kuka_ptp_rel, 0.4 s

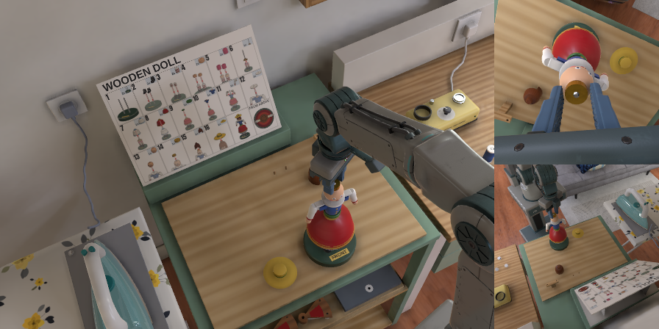R joints 1 6 -8 111 1 63 -24, 460 -56 305, -1 0 -100, -25 97 0, 29. Torso joints 492. Camera 71 355 1201, 50 -28 -82, -60 -79 -10

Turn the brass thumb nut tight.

PTP_REL {A1 3.23, A2 0.28, A3 3.33, A4 -0.32, A5 -0.17, A6 0.48, A7 -50.04}
